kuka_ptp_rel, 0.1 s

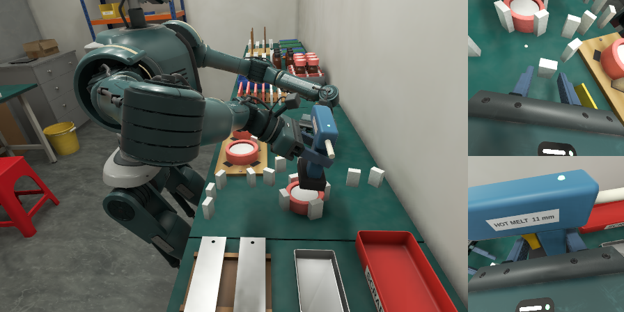R joints 107 55 -125 138 17 -73 -75, 477 -203 176, 87 -1 -50, -1 -100 0, 58. L joints 65 23 -78 62 -58 79 86, 475 25 45, -41 -67 -62, -85 53 -1, 45. Torso joints 371. Base. Camera 351 -745 513, -12 84 -52, 99 9 -8

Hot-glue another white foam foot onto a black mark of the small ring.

R: GRIP(55.6)
L: PTP_REL {A1 1.79, A2 0.86, A3 0.60, A4 -1.57, A5 0.72, A6 2.70, A7 -0.69}
